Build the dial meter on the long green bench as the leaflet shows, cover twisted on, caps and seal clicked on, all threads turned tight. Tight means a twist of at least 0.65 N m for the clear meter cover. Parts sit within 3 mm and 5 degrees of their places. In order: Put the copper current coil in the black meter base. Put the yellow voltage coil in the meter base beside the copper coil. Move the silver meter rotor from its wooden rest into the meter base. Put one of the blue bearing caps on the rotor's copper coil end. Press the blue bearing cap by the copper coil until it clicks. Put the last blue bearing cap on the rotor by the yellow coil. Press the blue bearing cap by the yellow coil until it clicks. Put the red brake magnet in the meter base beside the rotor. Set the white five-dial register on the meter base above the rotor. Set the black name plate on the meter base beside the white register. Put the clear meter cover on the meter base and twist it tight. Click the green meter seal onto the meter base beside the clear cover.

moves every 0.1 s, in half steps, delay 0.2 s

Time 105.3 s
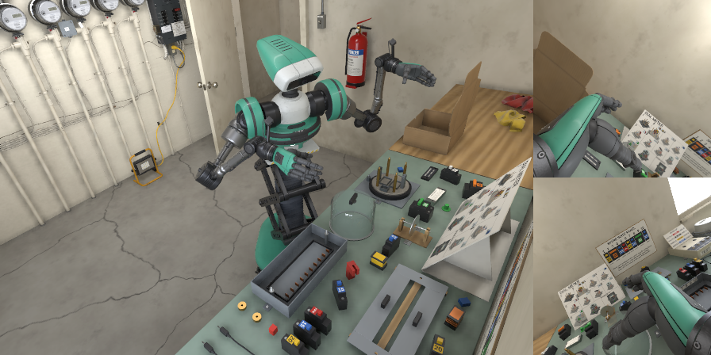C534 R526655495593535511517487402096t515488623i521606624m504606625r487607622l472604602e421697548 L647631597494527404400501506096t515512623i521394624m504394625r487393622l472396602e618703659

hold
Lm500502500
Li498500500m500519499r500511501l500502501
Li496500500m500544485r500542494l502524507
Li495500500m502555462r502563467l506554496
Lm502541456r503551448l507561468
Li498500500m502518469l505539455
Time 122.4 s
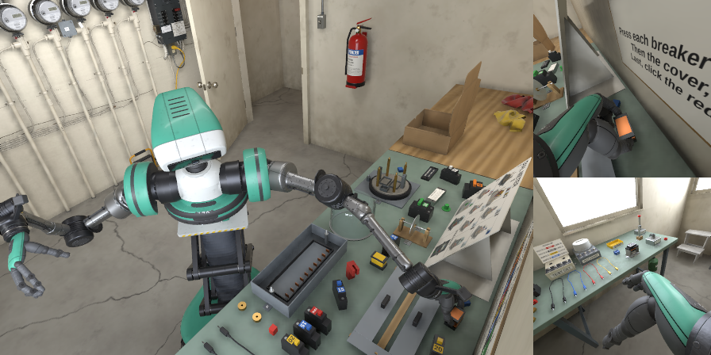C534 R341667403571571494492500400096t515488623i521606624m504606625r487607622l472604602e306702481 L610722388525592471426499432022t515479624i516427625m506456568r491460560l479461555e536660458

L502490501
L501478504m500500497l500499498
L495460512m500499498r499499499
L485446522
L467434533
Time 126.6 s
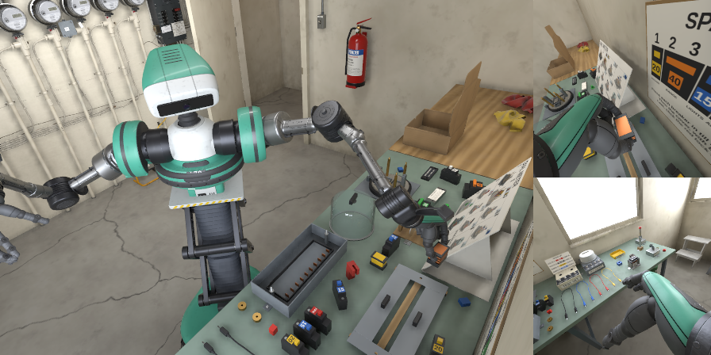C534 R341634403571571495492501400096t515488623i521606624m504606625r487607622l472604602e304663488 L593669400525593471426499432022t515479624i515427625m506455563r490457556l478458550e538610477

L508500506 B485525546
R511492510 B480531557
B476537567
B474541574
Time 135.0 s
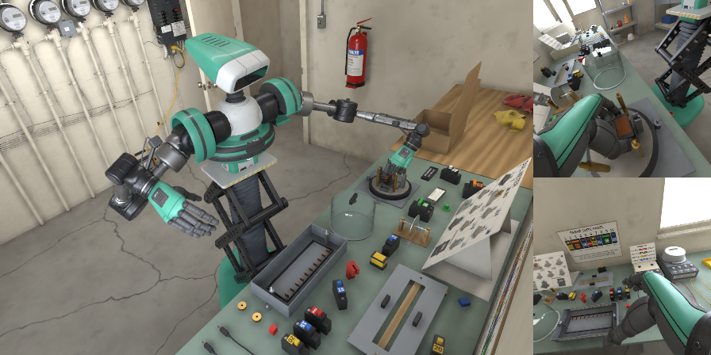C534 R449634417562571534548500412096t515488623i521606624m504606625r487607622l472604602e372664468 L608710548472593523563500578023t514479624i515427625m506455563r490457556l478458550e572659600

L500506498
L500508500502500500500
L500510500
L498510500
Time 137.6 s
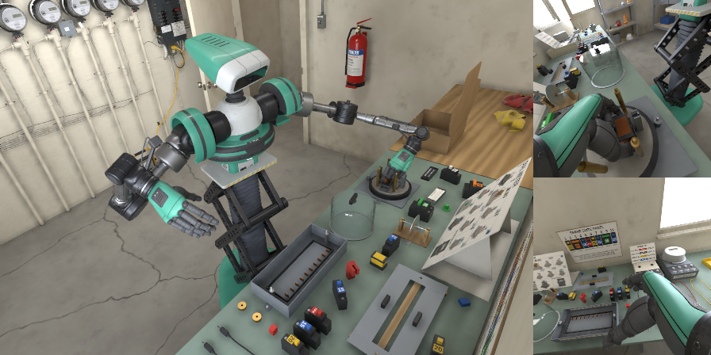C534 R449634417562571534548500412096t515488623i521606624m504606625r487607622l472604602e372664468 L608714548472593524564499577034t515487624i514419625m506456574r490459565l478461559e572660598

L498490500
L498480500
L500466502
L500450502
L500436500
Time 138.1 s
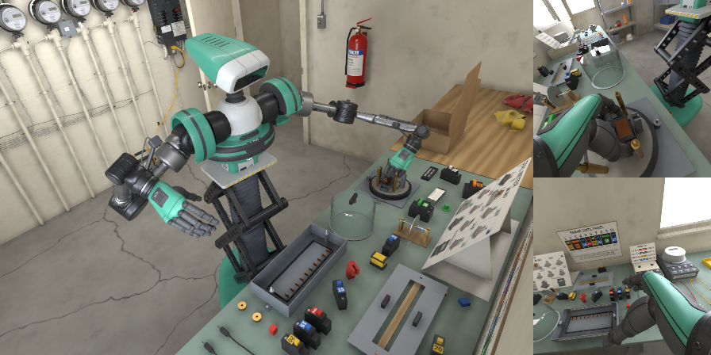C534 R449634417562571534548500412096t515488623i521606624m504606625r487607622l472604602e372664468 L607711548472593524564499577034t515487624i515419625m506456574r490460566l479461560e572659598

L499428496500498500500
L496432484498492499500
L490438468495484495500
L483452440493472489500
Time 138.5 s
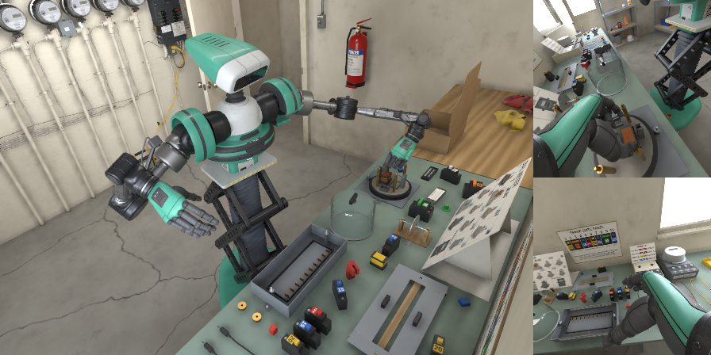C534 R449634417562571534548500412096t515488623i521606624m504606625r487607622l472604602e372664468 L608698547472593524563499578034t515487624i515419625m506456574r490460566l479461560e573656600

L477464419492460485500e495486530
L472476398492454484500e494490526
L469484386491450482500
L467492378491448480500
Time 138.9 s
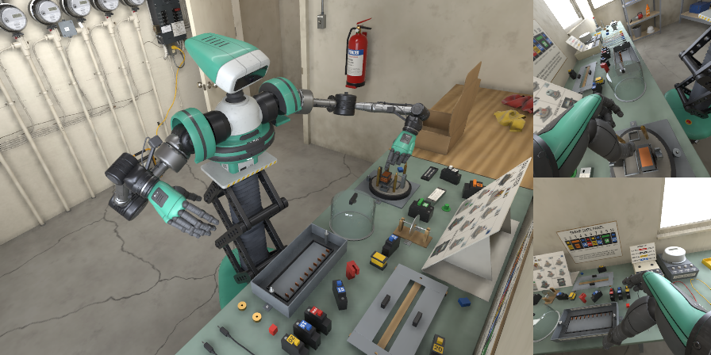C534 R449634417562571534548500412096t515488623i521606624m504606625r487607622l472604602e372663468 L604689534476596514545498589034t515487624i515419625m506456574r490460566l479461560e573653605

L467494376493450479500
L465500377495452481500
L464502375497452480500
L464506375499454480500
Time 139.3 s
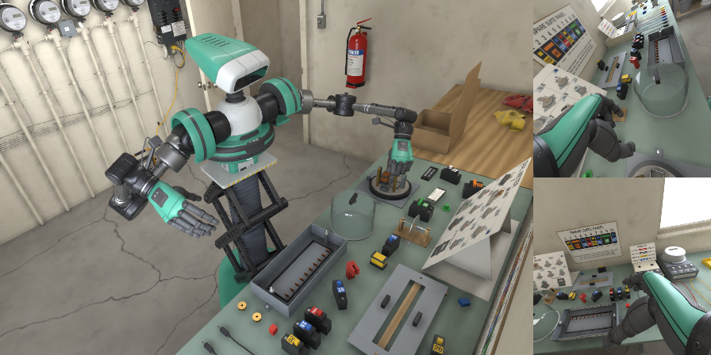C534 R449634417562571534548500412096t515488623i521606624m504606625r487607622l472604602e372664468 L598688509486599503512498599034t515487624i515419625m506456574r490460566l479461560e573654605

L462508375499454480500
L460512376501454479500
L458516376503454479500
L455520377505454478500
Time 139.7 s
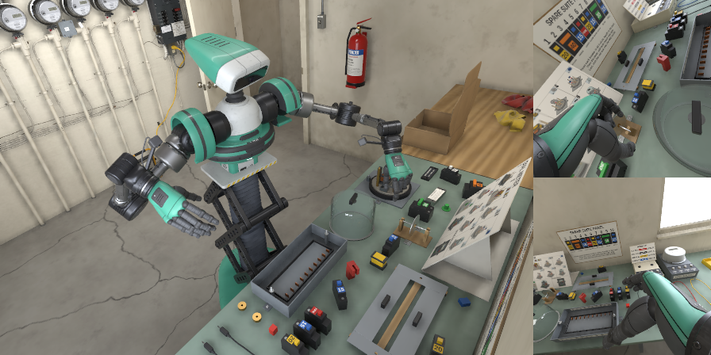C534 R449634417562571534548500412096t515488623i521606624m504606625r487607622l472604602e372663468 L591689484498600501480499598034t515487624i515419625m506456574r490460566l479461560e574659591

L453526380507454480500
L453530386508456482500
L453532394508458482500
L457530410508462483500
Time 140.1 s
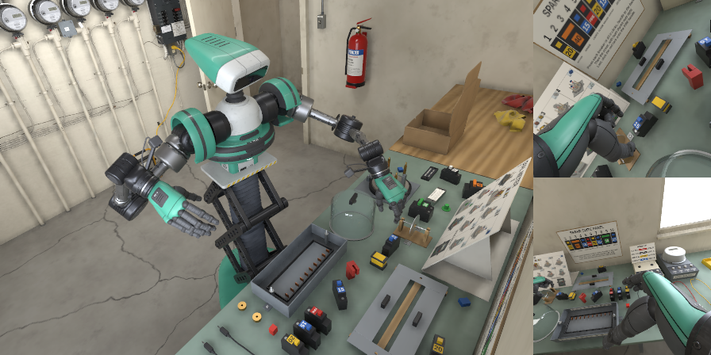C534 R449634417562571534548500412096t515488623i521606624m504606625r487607622l472604602e372663468 L582694461510599507451499587034t515487624i515419625m506456574r490460566l479461560e569663565

L463528427509468485500
L473522449506478490500
L482514469504486493500
L492506485
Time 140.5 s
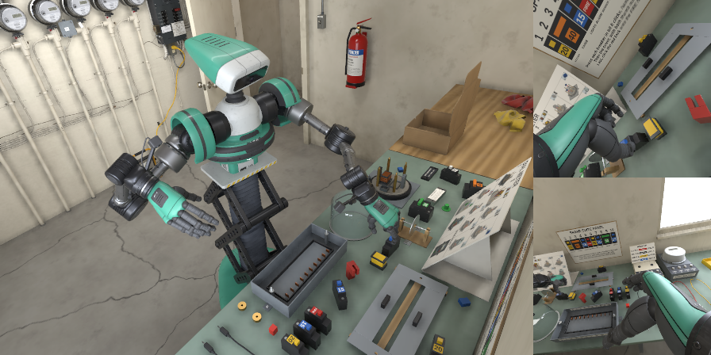C534 R448634417562571534548500412096t515488623i521606624m504606625r487607622l472604602e372663468 L574700444516597516431500572034t515487624i515419625m506456574r490460566l479461560e556661541

hold
hold
hold
L500500500500498500500
hold
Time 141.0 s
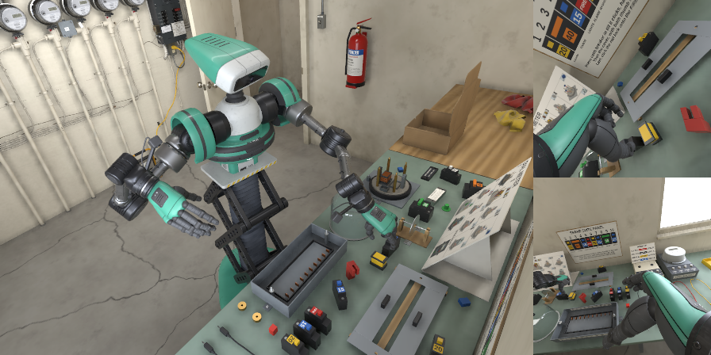C534 R449634417562571534548500412096t515488623i521606624m504606625r487607622l472604602e372664468 L572701441518597518428500570034t515487624i515419625m506456574r490460566l479461560e551660535

L500500500500500500500
hold
hold
L500506502t500503500i500498500e502496501
L498518500e500500502
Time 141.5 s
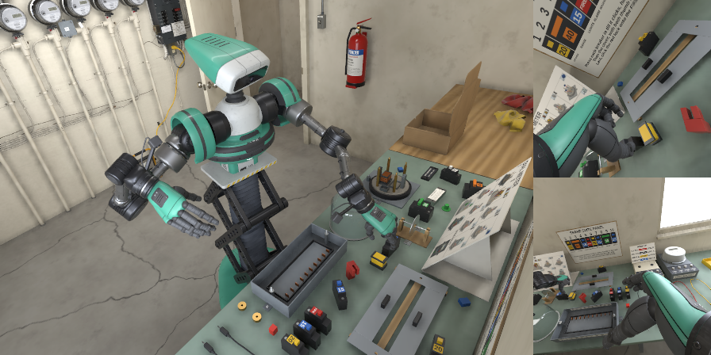C534 R449634417562571534548500412096t515488623i521606624m504606625r487607622l472604602e372664468 L572701441518597518428500569034t515487624i515419625m506456574r490460566l479461560e551660535

L496532501
L494548501
L496556501500498500500
L498558500
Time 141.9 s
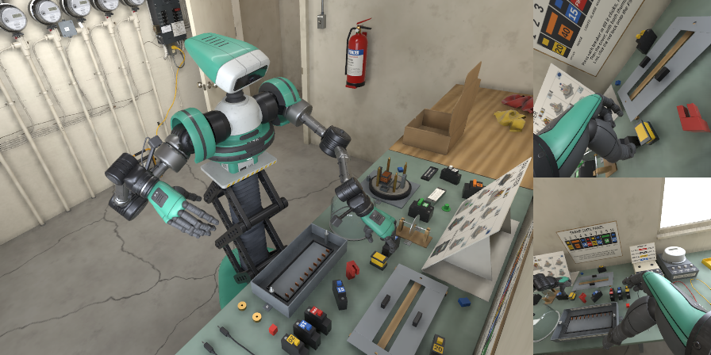C534 R448634417562571534548500412096t515488623i521606624m504606625r487607622l472604602e372663468 L572706441518597518428500569037t515489624i515417625m506456574r490460566l479461560e551660535

L499554502
L501544506
L503532505
L505524505
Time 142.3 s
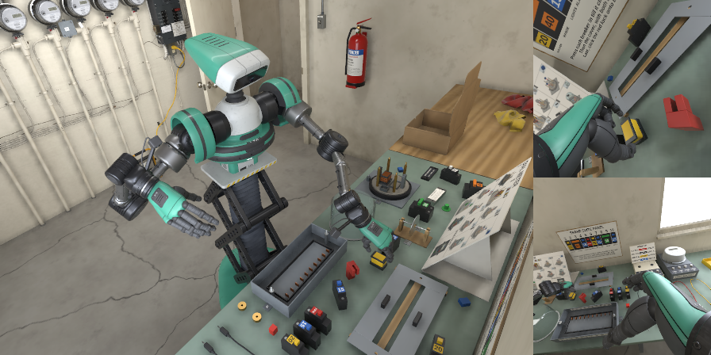C534 R449634417562571534548500412096t515488623i521606624m504606625r487607622l472604602e372663468 L571717442517597518427500569038t515489624i515417625m506456574r490460566l479461560e548665535

L503516503
L500510502
hold
hold
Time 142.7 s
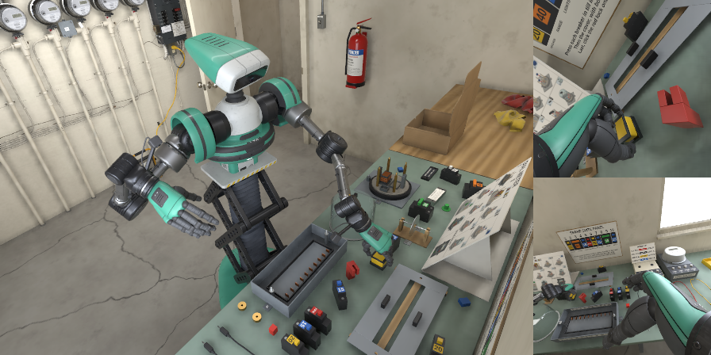C534 R449634417562571534548500412096t515488623i521606624m504606625r487607622l472604602e372663468 L572722442517597518427500569038t515489624i515417625m506456574r490460566l479461560e547667536

L500500500
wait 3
Lt500494500i499505500
hold
Li500505500
Lt500496500i500505500
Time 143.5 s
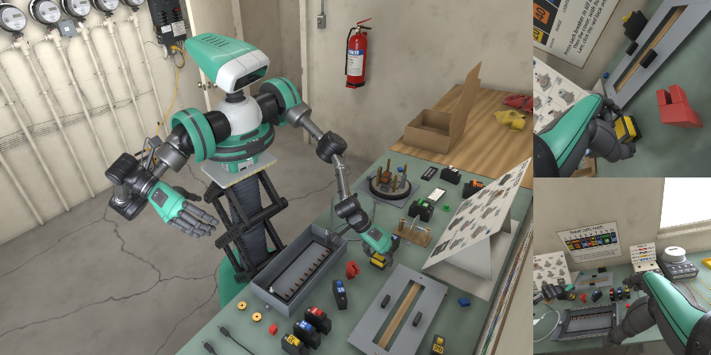C534 R449634417562571534548500412096t515488623i521606624m504606625r487607622l472604602e372663468 L572722442518597518427500569034t515487624i515420625m506456574r490460566l479461560e547667536

Li500505500
Lt500497500i500505500
Lt500497500i500505500
Lt500496500i500501500
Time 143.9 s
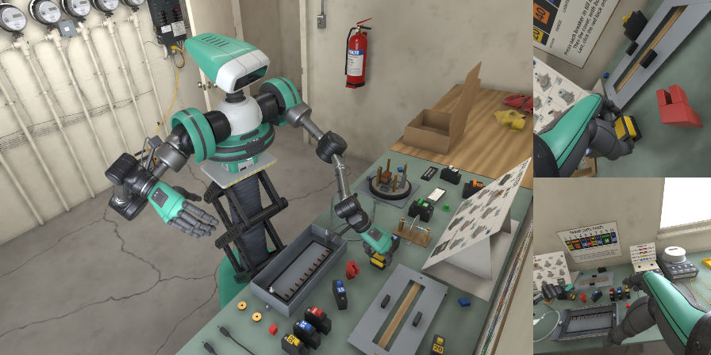C534 R449634417562571534548500412096t515488623i521606624m504606625r487607622l472604602e372663468 L572722442518597518427500569026t515482624i515426625m506456574r490460566l479461560e547667536

Lt500498500i500504499
Lt501492499i502510498m500500498r500499498l500500498
Lt501485497i502517496m500500497r500500497l500500497
Lt501483497i502517496m500500497r500500497l501500497
Li502517496m500500497r500500497l501499497
Lt501483496m500500497r500500497
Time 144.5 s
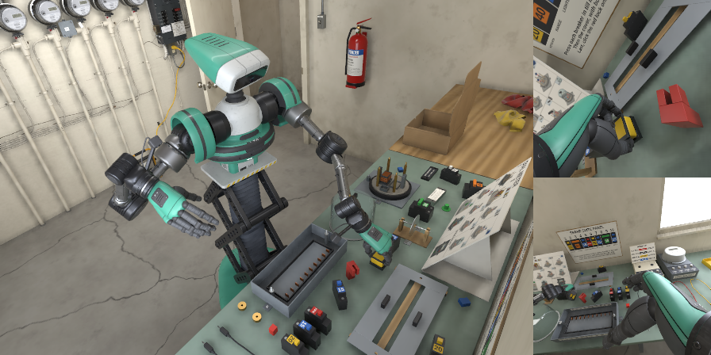C534 R449634417562571534548500412096t515488623i521606624m504606625r487607622l472604602e372663468 L572722442518597518427500569023t515480624i515428625m506456571r490460564l479461557e547667536

Lm500500497r500500497l500500498
Lm500500497r500500497l500500498
hold
L500496500t501483497m500500497r500499497l500499498
L500488502
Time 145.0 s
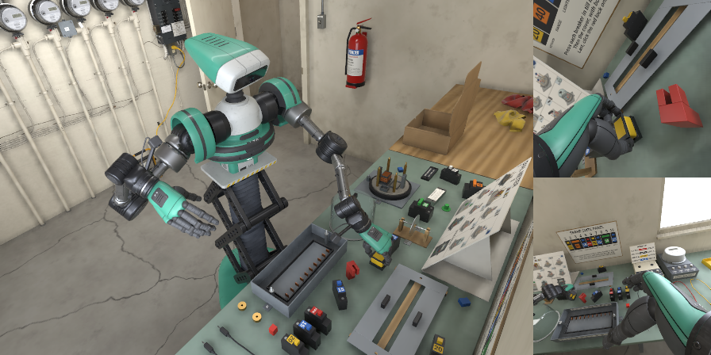C534 R449634417562571534548500412096t515488623i521606624m504606625r487607622l472604602e372663468 L572722442518597518427500569023t515480624i516428625m506456567r491460559l479460554e547667536

L500476502500504500500
L500454508500512500500m500499498r499499499l500499499
L502430516500520500500
L508410531500532500500e560480551
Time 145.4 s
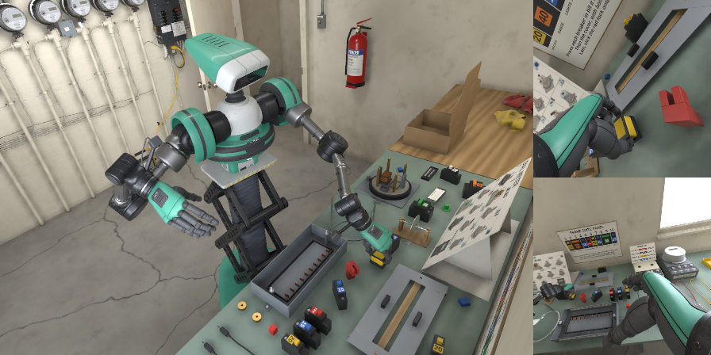C534 R449634417562571534548501412096t515488623i521606624m504606625r487607622l472604602e372663468 L572720443518597518429500570023t515480624i516428625m506456564r491459557l479460552e548667536

L514400546500540502500r500499499l500499499e569474569
L523404566500546502500e572476587
L531412581500548502500e567476601
L540426595502548500500
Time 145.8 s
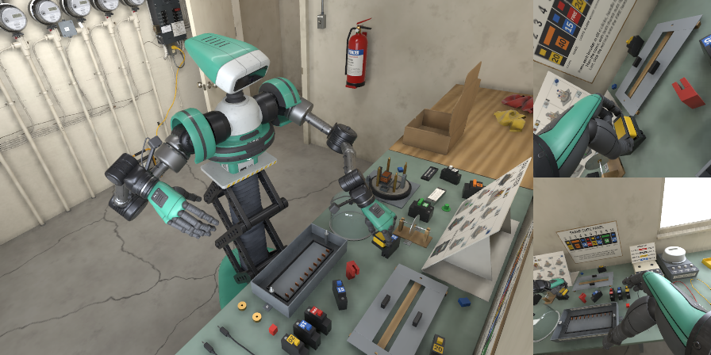C534 R449634417562570534548501412096t515488623i521606624m504606625r487607622l472604602e372664468 L574702449521597513447500585023t515480624i516428625m506455563r490458556l478458551e559664546

L547436604502544501500
L551448611500542502500
L551458613500540502500
L554466616500540502500
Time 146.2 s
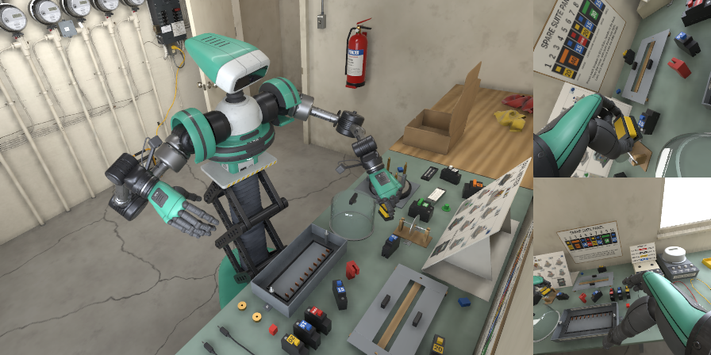C534 R449634417562570534548500412096t515488623i521606624m504606625r487607622l472604602e372664468 L583688468524597506476500597023t515480624i516428625m506455563r490458556l478458551e571659568

L554472616500540502500
L557478618500538502500
L557484620502538501500
L557488620502540501500
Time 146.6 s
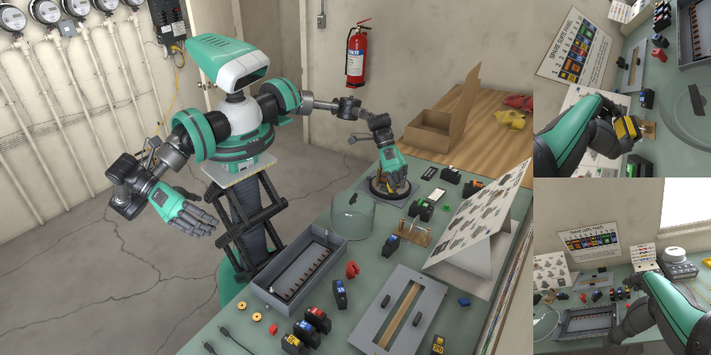C534 R449634417562570534548500412096t515488623i521606624m504606625r487607622l472604602e372664468 L594681491525597499504501600023t515480624i516428625m506455563r490458556l478458551e575653593

L555494620500540502500
L555500618500542502500
L554506616500542502500t502483496r500499500
L548514610500542502500
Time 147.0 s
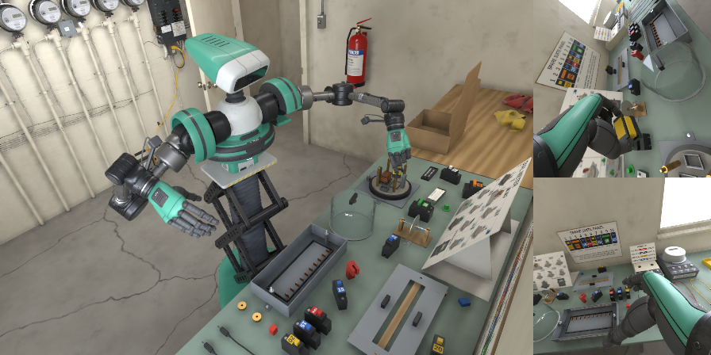C534 R449634417562570534548500412096t515488623i521606624m504606625r487607622l472604602e372664468 L605679514523597492531500595023t515480624i516428625m506455563r490458556l478458551e572645613

L541522599500540500500
L532528577500534500500
L522528554500526502500
L512524530500516502500
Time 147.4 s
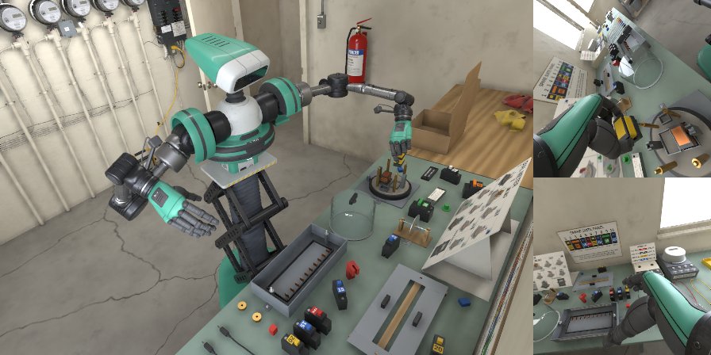C534 R449634417562571534548500412096t515488623i521606624m504606625r487607622l472604602e372664468 L614683535521597486557500582023t516479624i516428625m506455563r490457556l478458551e568637623

L505516513
L501508506
L500502502
hold
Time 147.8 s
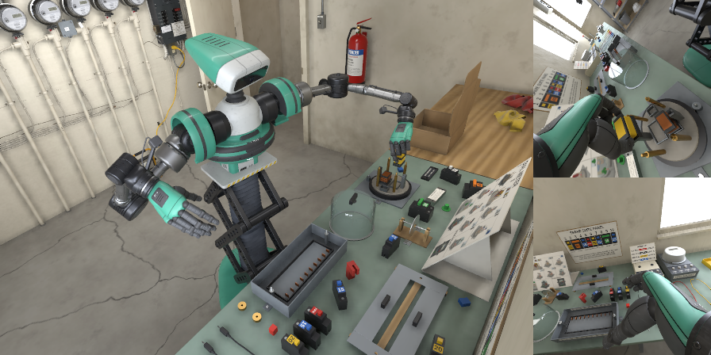C534 R449634417562571534548500412096t515488623i521606624m504606625r487607622l472604602e372664468 L616687540518597484564501577023t516479624i516428625m506455563r490457556l478458551e568638623

hold
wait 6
L498498499
hold
hold
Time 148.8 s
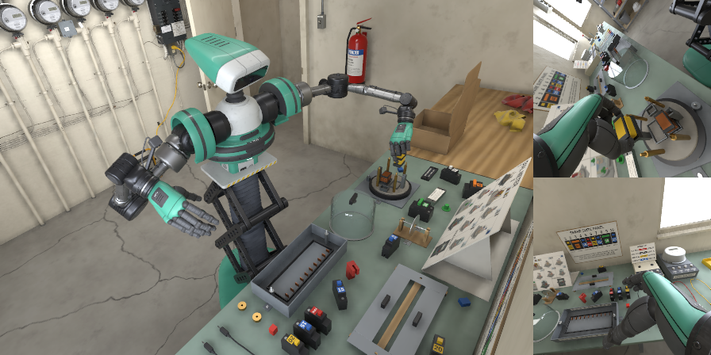C534 R449634417562571534548500412096t515488623i521606624m504606625r487607622l472604602e372664468 L616688540518597484564500577023t516479624i516428625m506455563r490457556l478458551e568638623

hold
L500500502
L500506502500502498500
L498514500
L496524501498502499500
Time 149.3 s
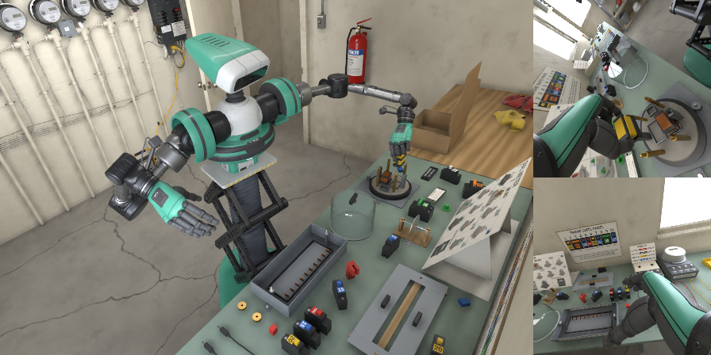C534 R449634417562571534548500412096t515488623i521606624m504606625r487607622l472604602e372664468 L616688540518597484564500577023t516479624i516428625m506455563r490457556l478458551e568638623

L498536500
L498546500498500499500
L498556500
L500560500
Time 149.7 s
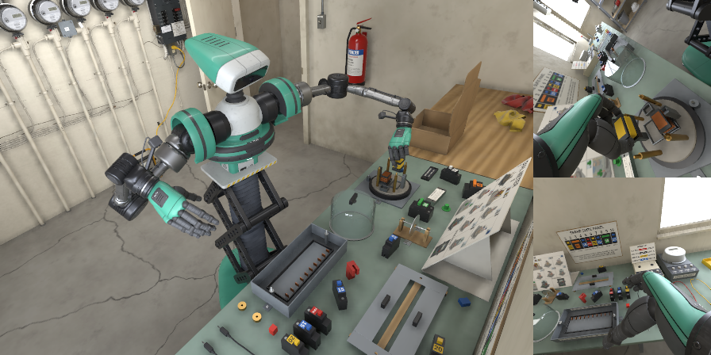C534 R449634417562571534548500412096t515488623i521606624m504606625r487607622l472604602e372664468 L616694540519597483565501576023t516479624i516428625m506455563r490457556l478458551e567638623

L500556500
L498548500
L500532500
L500520500
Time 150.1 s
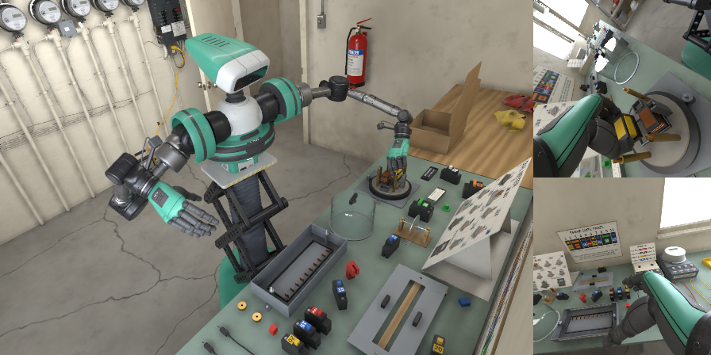C534 R449634417562571534548500412096t515488623i521606624m504606625r487607622l472604602e372664468 L616706540520596482565501576023t516479624i516428625m506455563r490457556l478458551e568641622

L500508500
L498502500
hold
hold
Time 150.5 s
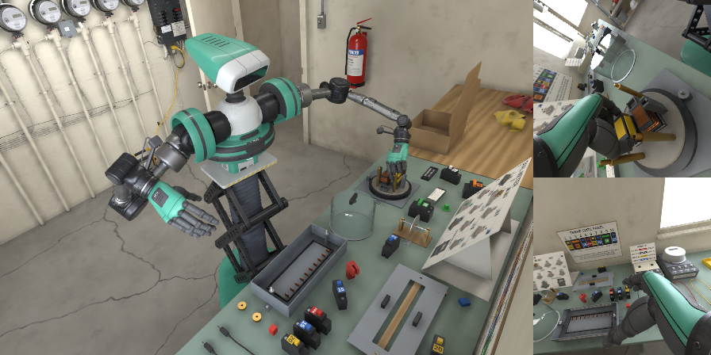C534 R449634417562571534548500412096t515488623i521606624m504606625r487607622l472604602e372664468 L616710540520596482565501576023t516479624i516428625m506455563r490457556l478458551e568643621

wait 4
L500500500
L500504502
L500506502498500500500
L499510502
L498512500
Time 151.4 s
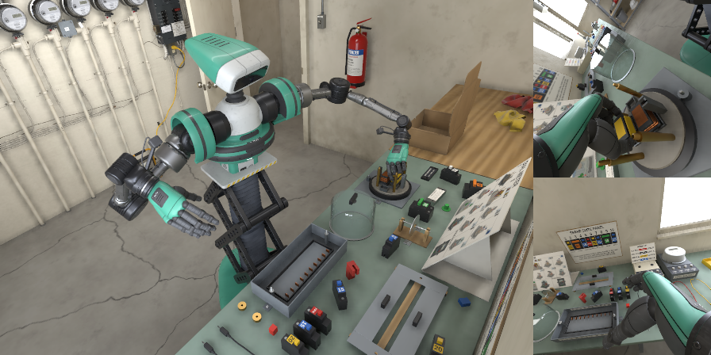C534 R449634417562571534548500412096t515488623i521606624m504606625r487607622l472604602e372664468 L616711541520596482565501576023t516479624i516428625m506455563r490457556l478458551e568643621

L500510500
L500508500
hold
hold
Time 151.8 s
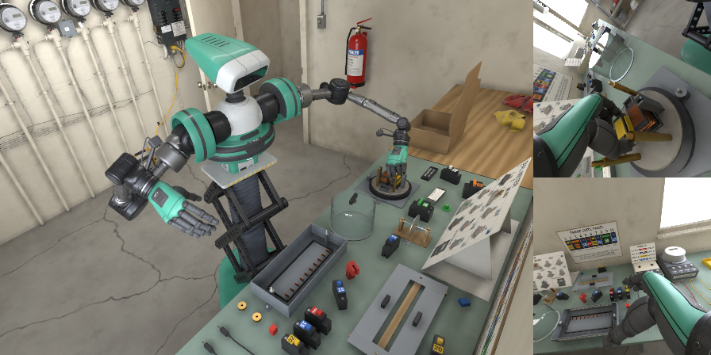C534 R449634417562571534548500412096t515488623i521606624m504606625r487607622l472604602e372664468 L616713541519596482565501576023t516479624i516428625m506455563r490457556l478458551e568644621

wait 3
L500500500t500492499i501509499
Lt500499500i500501500
Lt500501500i500499500
Lt500501500i500499500
Lt500502500i500498500
Lt500503500i500498500
Lt500506500i500494500m500501504r500502503l500502503
Lm500502507r500503504l500501503
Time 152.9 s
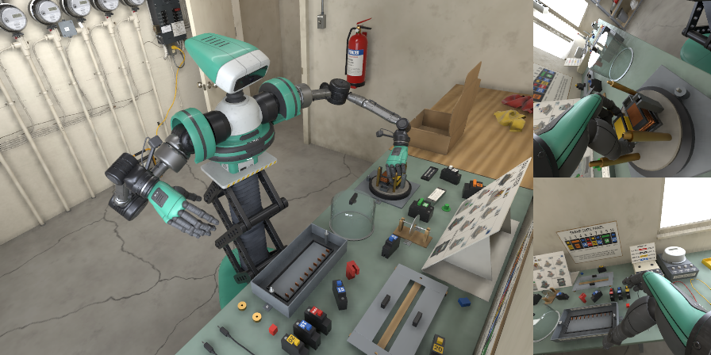C534 R449634417562571534548500412096t515488623i521606624m504606625r487607622l472604602e372664468 L616714541520596482565501576027t516482624i515425626m506455563r490457556l478458551e568644621

Lm500502508r500502506l501502506
Lm500500506l500501504
Lm500499504l500500503
Lt499500500r500500502l500500502
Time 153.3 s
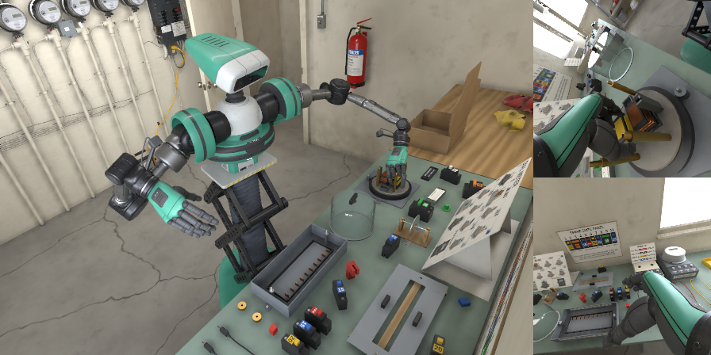C534 R449634417562571534548500412096t515488623i521606624m504606625r487607622l472604602e372664468 L616714541520596482565501576034t516487624i515420625m506457571r490460561l478460555e568644621

Lm500500502r500500502
Lr500500502
Lr500500502l501500501
L500498500r500500502
L500488500
L500476500l500501501
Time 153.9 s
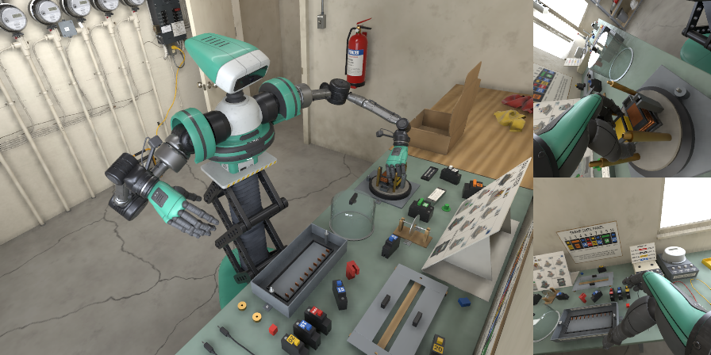C534 R449634417562571534548500412096t515488623i521606624m504606625r487607622l472604602e372664468 L616714541520596482565501576034t515488624i515420625m506457574r490460565l479460559e568644621

L500454500
L500436500
L500416500
L498410500
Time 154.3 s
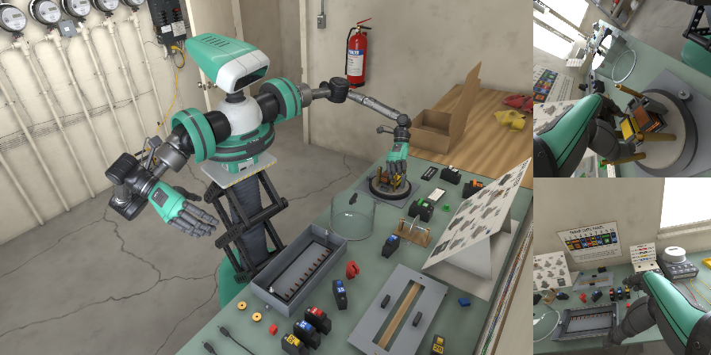C534 R449634417562571534548500412096t515488623i521606624m504606625r487607622l472604602e372664468 L616707541520596482565501576034t515488624i515420625m506457574r490460566l479461560e568642622

L500412500
L500426502
L500446500500500502500
L500464500
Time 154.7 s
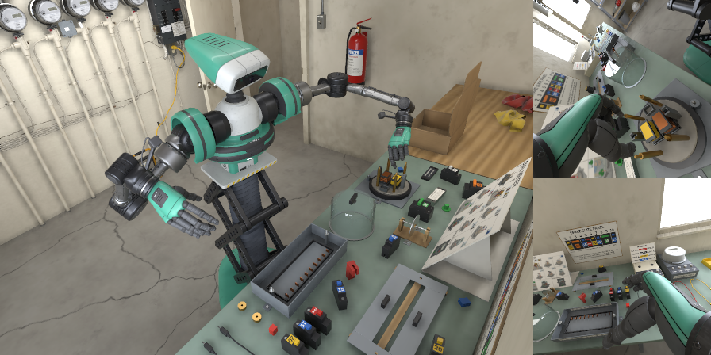C534 R448634417562571534548500412096t515488623i521606624m504606625r487607622l472604602e372664468 L616690540520596481565501576034t515488624i515420625m506457574r490460566l479461560e567637624

L500482500
hold
hold
hold
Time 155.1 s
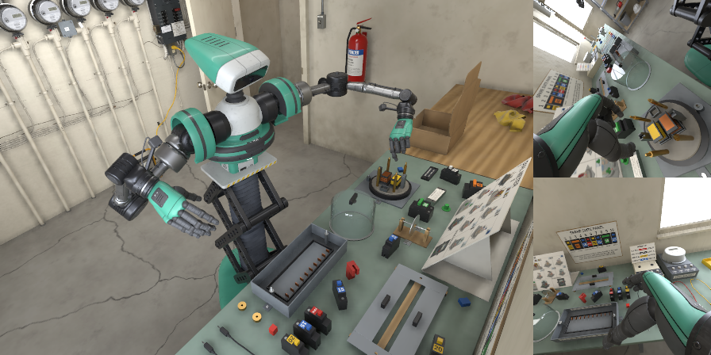C534 R449634417562571534548500412096t515488623i521606624m504606625r487607622l472604602e372664468 L616684540519596482565502576034t515488624i515420625m506457574r490460566l479461560e567636624

Lt500502501i500496501m500500504
Lt500510501i503487501m499495522
Lt500518500i505483500m498476542
Lt500521498i506480498m499445544
Li506487498m499444528
Lm502464507
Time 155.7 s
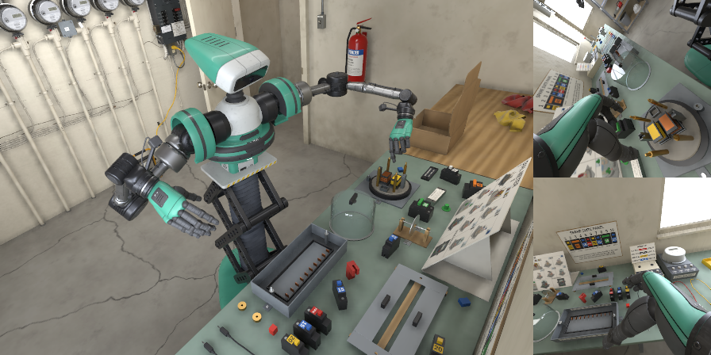C534 R449634417562571534548500412096t515488623i521606624m504606625r487607622l472604602e372664468 L616684540519596482565502576061t515501625i519405626m504445608r490460566l479461560e567636624

Lm502484499
Lm502494499
hold
hold
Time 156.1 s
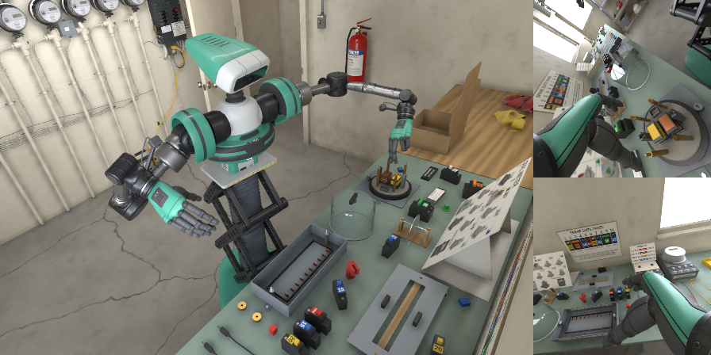C534 R449634417562571534548500412096t515488623i521606624m504606625r487607622l472604602e372664468 L616684540519596482565502576096t515512623i524395624m506396625r490460566l479461560e567636624

L501498489502492501500t500493501i500503501m500504500
L503494479503484505500t500488501i500508501m500510500
L504492460507472511500t500485501i500512501m500513500e514518476
L507490447510460516500t500488500i500511500m500513500e519526462
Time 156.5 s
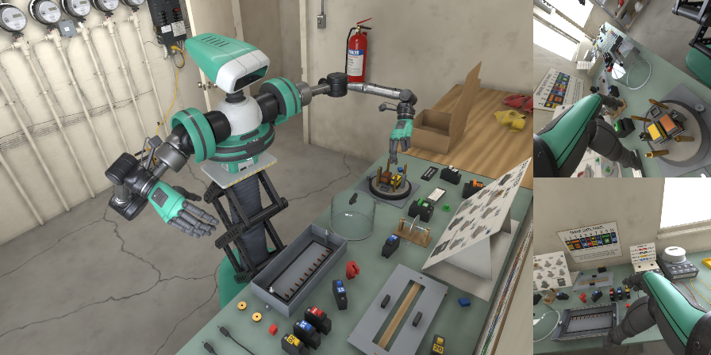C534 R449634417562571534548500412096t515488623i521606624m504606625r487607622l472604602e372664468 L616684539519597483562501578096t515508624i524396625m507396625r490460566l479461560e567637624

L509490430512448522500t500488500i500510499m500513500
L510494423511440528500t500486500i500510499m500512500
L510494417507436529500t500485500i500511500m500512500
L512496418505436530500t500488500i500513500m500512500
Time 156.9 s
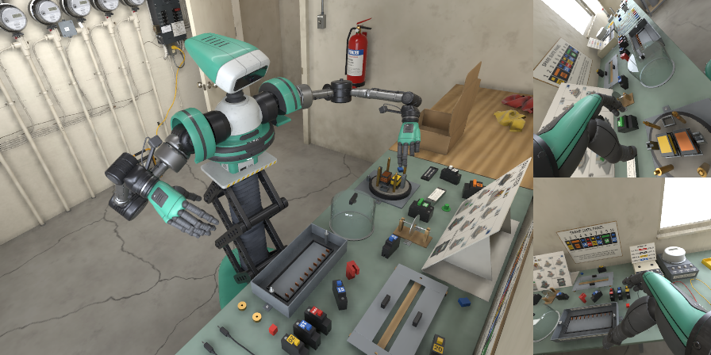C534 R449634417562571534548500412096t515488623i521606624m504606625r487607622l472604602e372663468 L617682528509599494536502593064t515492624i524412625m506413625r490460566l479461560e571642616

L513502420502436531500t500491500i500512500m500512500
L513508420499436529500t500491500i500512500m500512500
L513512420495436530500t500492500i500512500m500510500
L511518423493436529500t501497499i500502500m500501500
